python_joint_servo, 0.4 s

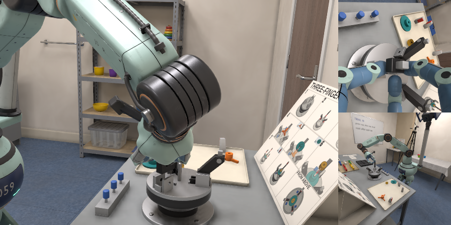R joints 28 47 65 39 103 -84, 478 -107 161, -25 77 -58, 74 54 40, 14, tips 0 -18 145, 15 10 145, -8 5 142. Torso joints 230. Base. Camera 595 -646 372, -18 95 -24, 98 20 4
arm.servo_j([0.495, 0.826, 1.130, 0.682, 1.799, -1.460])
arm.gripper.move(0.014)
arm.move_thumb(0.000, -0.018, 0.145)
arm.move_index(0.015, 0.010, 0.145)
arm.move_middle(-0.008, 0.005, 0.142)
torso.move(0.230)
base.move(0.000, 0.000, 0.000)

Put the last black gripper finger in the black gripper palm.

arm.servo_j([0.490, 0.736, 1.269, 0.664, 1.644, -1.556])
arm.gripper.move(0.000)
arm.move_thumb(0.000, -0.007, 0.140)
arm.move_index(0.006, -0.002, 0.138)
arm.move_middle(-0.005, 0.003, 0.140)
